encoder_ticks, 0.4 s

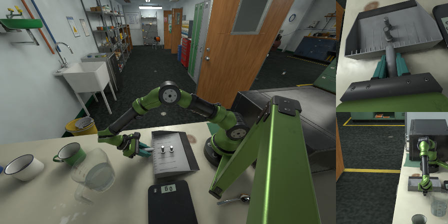R joints -30 57 16 72 -54 117 -36, 305 235 33, -47 -49 -73, -72 69 0, 26. Camera 31 431 558, 46 -63 -63, -81 -59 0
1701,2702,2233,2872,1434,3381,1637,26

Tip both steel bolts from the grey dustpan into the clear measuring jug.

1700,2691,2231,2873,1430,3395,1628,0
